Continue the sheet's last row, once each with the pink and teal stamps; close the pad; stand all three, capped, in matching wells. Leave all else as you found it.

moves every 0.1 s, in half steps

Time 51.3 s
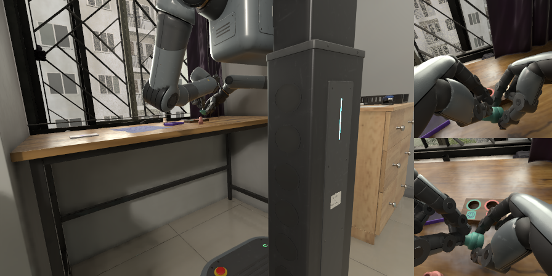C509 R498507537451576457450516585009t517529623i525564624m506545564r486543556e612474490 L495498531525585546559524423000t517460623i524448625m506450624r487459562e466488408

hold
hold
hold
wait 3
Rt506528489
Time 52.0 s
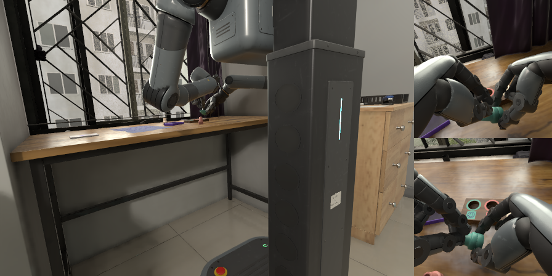C509 R498507537451576457450516585009t517529623i525564624m506545564r486543556e612474490 L495498531525585546559524423000t517460623i524448625m506450624r487459562e466488408

hold
hold
hold
hold
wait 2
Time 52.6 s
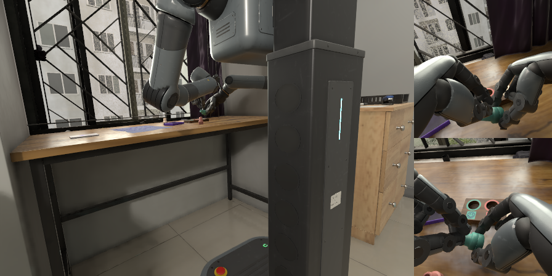C509 R498507537451575457450516585008t516529623i525564624m506545564r486543556e612474490 L495498531525585546559524423000t517460623i524448625m506450624r487459562e466488408

hold
hold
hold
hold
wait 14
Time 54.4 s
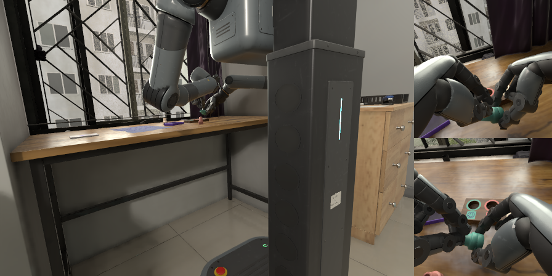C509 R498507537451575457450516585008t515529623i525564624m506545564r486543556e612474490 L495498531525585546559524423000t517460623i524448625m506450624r487459562e466488408

hold
hold
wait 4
L500494498504510506500t500499499i500500499m500499500
L500488496509518511500t500506500i501493501m500492501r500501502
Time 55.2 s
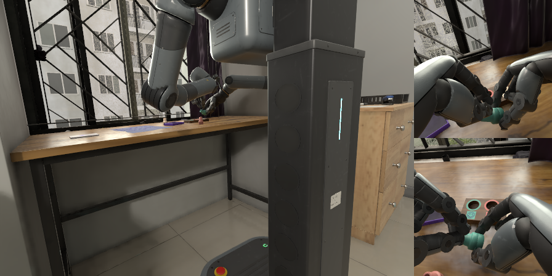C509 R498507537451575457450516585008t515529623i525564624m506545564r486543556e612474490 L495497531525585547554528421000t517460623i524448624m506450624r487459562e465488408

L498486496509522513500t500513500i501484501m500484501r500501504
R500500500498500500500 L498488496509522513500t500515500i502484500m500483500r500501505
R500498502490496507500t509528489 L498488496511522513500t500511500m500488500
R500494502483490515500 L498488498511522513500
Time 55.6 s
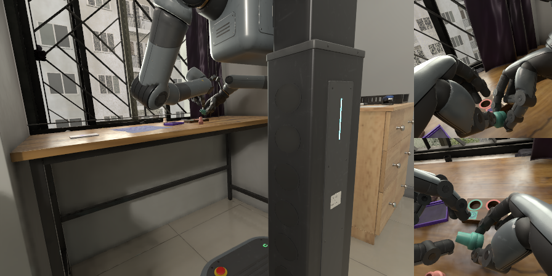C509 R498507537449572452447518583008t516529623i525564625m506545564r486543556e612473490 L494494530524583550537539416026t517474623i525432624m506432624r487460567e458486405

R502492504479488519500 L498486498509522513500
R500492504477488520500 L498486496509522513500
R500492504479488519500 L498488496509522513500
R500492502479490517500 L500488496509522513500
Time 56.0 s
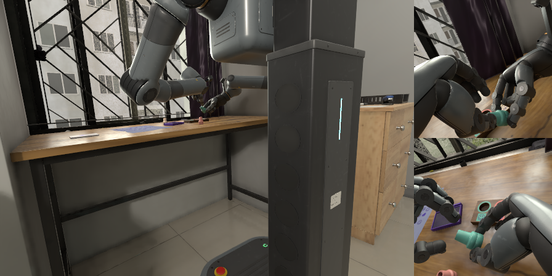C509 R498505537445555437437523574009t518529624i525564625m506545564r486543556e610473491 L494492529524583551518548414028t517476623i526431624m506431625r487460567e451482403

R498492502477490518500t505528489 L500486498511522513500
R498492502477488520500 L500488498511522513500
R500494502479488519500 L500490496509522513500
R500494502481490517500 L502490498509520511500
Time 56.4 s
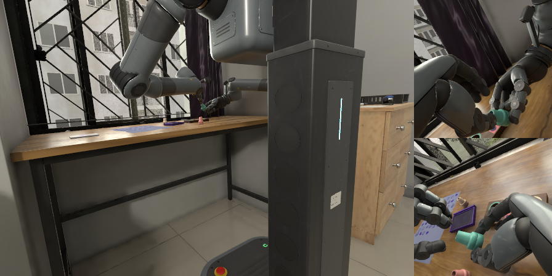C509 R498503537445538426429525566009t516529623i525564624m506545564r486543556e605475492 L494489529524581554501555416028t517476623i526431624m506431625r487460567e445477403

R500496500487494511500 L502494498505512508500
R500498500
hold
hold
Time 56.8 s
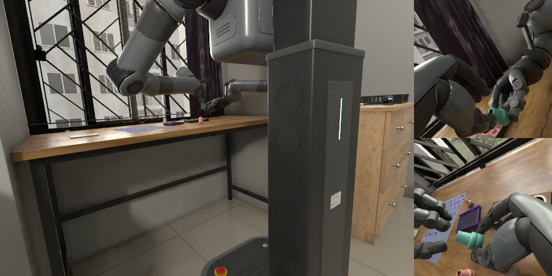C509 R498502537445531422426525562009t516529623i525564624m506545564r486543556e602476492 L494488529524581554494557418028t517476623i526431624m506431625r487460567e443475403

hold
hold
hold
hold
hold
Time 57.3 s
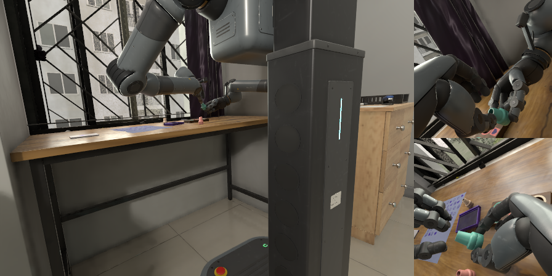C509 R498502537445531422426525562009t516529623i525564624m506545564r486543556e602476492 L494489529524581554495557418028t517476623i526431624m506431625r487460567e443475403

hold
hold
L498506504499502492500
L498512506497504484500
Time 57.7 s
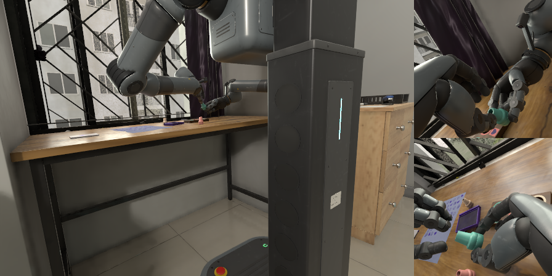C509 R498502537445531422426525562009t516529623i525564624m506545564r486543556e602476492 L495489529524581554495557418028t517476623i526431624m506431625r487460567e443475403

L499516508497506482500
L499518510497504484500
L503520510497502490500
L509518507
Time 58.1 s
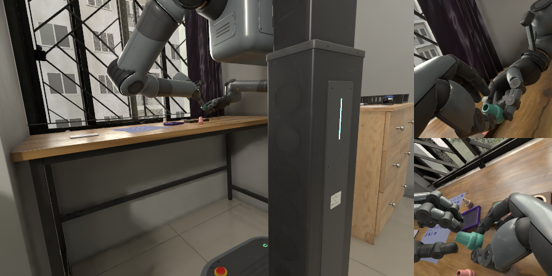C509 R498502537445531422426525562009t516529623i525564624m506545564r486543556e602476492 L495493531536578551499555416028t517476623i526431624m506431625r487460567e443475404

L506514506
L504512506
hold
hold
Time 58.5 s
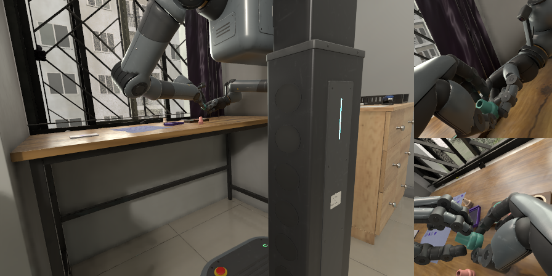C509 R498502537445531422426525562009t516529623i525564624m506545564r486543556e602476492 L496495532536578551499555416028t517476623i526431624m506431625r487460567e445476405

hold
hold
hold
Lt500495500i500504500m500505500
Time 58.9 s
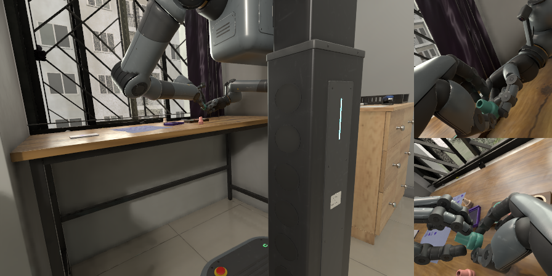C509 R498502537445531422426525562009t516529623i525564624m506545564r486543556e602476492 L496495532536578551499555416028t517476623i526431624m506431625r487460567e445476405

hold
Li500504500m500505500
Lt500496500i500504500m500505500
Lt500502500i500504500m500505500
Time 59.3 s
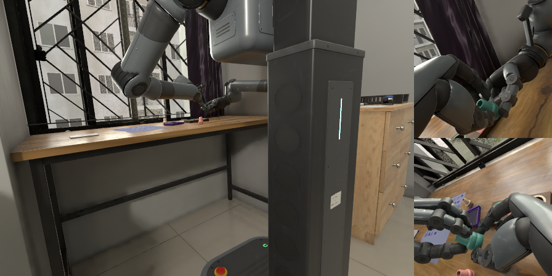C509 R498502537445531422426525562008t516529623i525564624m506545564r486543556e602476492 L496495532536578551499555416017t517470623i525436625m506438625r487460567e445476405

Li500504500m500505500
Li500505500m500505500
Li500504500m500505500
Li500505500m500506500
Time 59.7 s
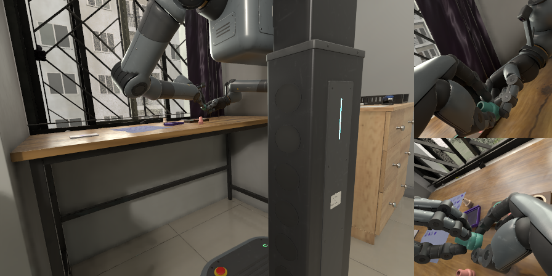C509 R498502537445531422426525562008t516529623i525564624m506545564r486543556e602476492 L496495532536578551499555416015t516473623i525441625m506443625r487460567e445476405

Li500505500m500506499
Li500505500m500501499
Li500505500
Lt501490498i500503498m500505498r500500499
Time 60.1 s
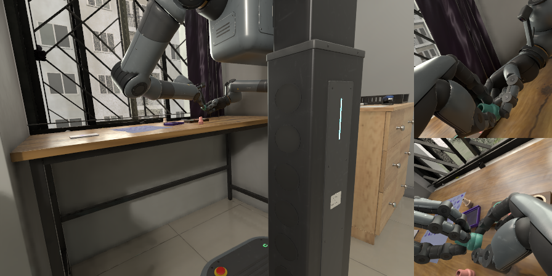C509 R498502537445531422426525562008t515529623i525564624m506545564r486543556e602476492 L496495532536578551499555416012t516474623i524447625m506444625r487460567e445476405

Rt509528489 Lt502482496i500506497m500510496r500500497
Lt502482495
Lt501482495i500506498m500511495r500500497
Lt500482494i500505497m500513493r500500497
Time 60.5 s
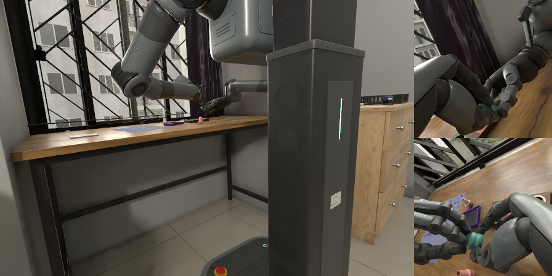C509 R498502537445531422426525562009t518529623i525564625m506545564r486543556e602476492 L496495532536578551499555416005t519469623i524450623m506444625r487460563e445476405

Lt499481493i500506497m500515492r500500497
Li500505498r500500497
Lt499486496i500502499m500512494
Lt499496499i500501500m500504498r500500501
